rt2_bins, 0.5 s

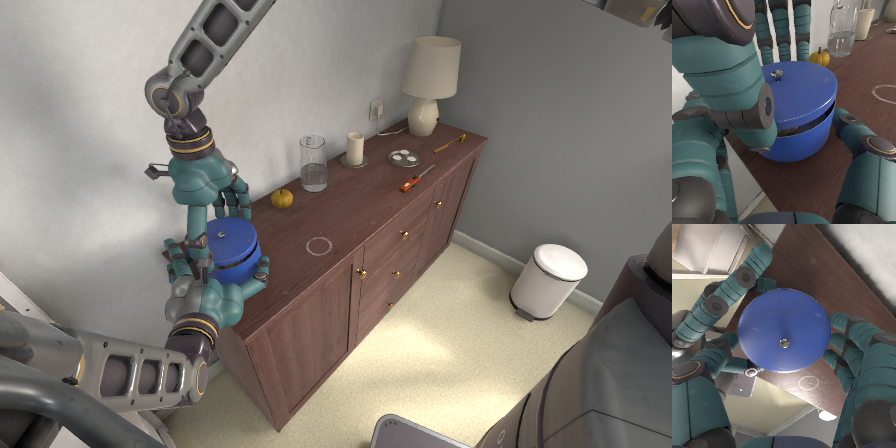R 796 -288 111, 1 0 -100, 30 -95 0, 162, tips 0 -96 232, 37 87 235, 0 94 235, -37 88 235. L 783 -262 41, 44 -86 -26, -90 -42 -15, 156, tips 0 96 232, 37 -134 229, 0 -89 235, -37 -134 229. Camera 312 138 661, 28 -69 -67, -92 -38 0

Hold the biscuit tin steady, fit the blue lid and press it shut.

0 122 127 120 129 123 128 69 128 128 128 128 128 128 128 128 128 128 128 128 128 128 128 128 128 128 77 128 128 128 128 128 128 128 128 128 128 128 128
